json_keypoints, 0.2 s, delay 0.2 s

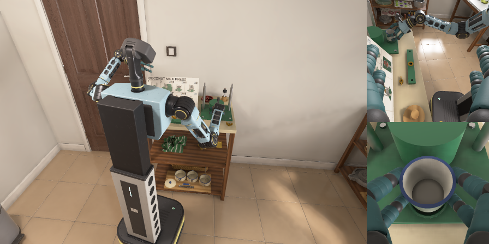R 632 -312 60, 79 18 -59, 23 -97 1, 47, tips 19 -32 131, 19 32 131, -19 31 131, -19 -32 131. L 450 164 397, -7 -94 -34, -99 1 17, 112, tips 19 66 131, 19 -66 131, -19 -66 131, -19 66 131. Base. Camera -779 -533 907, 78 28 -56, 33 -94 0
{"right": {"points": [536.9, -333.4, 130.3, 624.0, -279.1, 59.5, 639.2, -344.9, 60.0], "thumb": [18.8, -31.8, 130.5], "index": [18.6, 31.9, 130.9], "middle": [-18.6, 31.4, 130.9], "ring": [-18.6, -31.9, 130.9]}, "left": {"points": [457.8, 276.7, 437.9, 384.7, 165.0, 408.0, 514.4, 163.6, 385.6], "thumb": [18.6, 66.1, 131.0], "index": [18.6, -66.2, 131.0], "middle": [-18.6, -66.2, 131.0], "ring": [-18.6, 66.2, 131.0]}, "base": [0.0, 0.0, 0.000]}

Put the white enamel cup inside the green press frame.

{"right": {"points": [537.8, -332.8, 121.8, 626.1, -286.4, 50.0, 637.8, -337.6, 50.6], "thumb": [18.8, -21.6, 128.6], "index": [18.6, 13.9, 126.9], "middle": [-18.6, 14.5, 126.9], "ring": [-18.6, -14.8, 126.9]}, "left": {"points": [457.7, 276.9, 437.9, 384.5, 165.1, 407.9, 514.3, 163.7, 385.7]}}
